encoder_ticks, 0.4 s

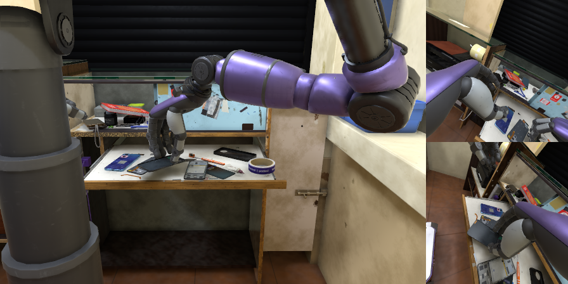R joints 21 38 -50 118 37 -59 8, 553 -126 65, -2 6 -100, 65 76 3, 49, tips 26 46 217, 37 120 219, 7 124 219, -22 118 213, -48 122 191. L joints -32 -2 -11 138 -5 -36 65, 539 169 223, 57 -64 -51, -77 -64 -5, 86, tips 26 -26 218, 37 -138 219, 7 -138 219, -22 -139 213, -48 -143 191. Torso joints 545. Camera -452 -272 434, 95 -1 -31, -1 -100 0
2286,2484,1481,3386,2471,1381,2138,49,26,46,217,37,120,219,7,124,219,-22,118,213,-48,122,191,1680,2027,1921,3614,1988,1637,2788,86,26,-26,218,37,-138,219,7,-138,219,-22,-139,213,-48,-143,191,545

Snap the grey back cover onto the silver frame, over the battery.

2251,2535,1562,3393,2638,1469,2165,35,28,58,214,37,114,218,7,120,218,-22,118,213,-48,122,191,1679,2027,1921,3614,1987,1637,2788,86,27,-26,218,37,-138,219,7,-138,219,-22,-139,213,-48,-142,191,545
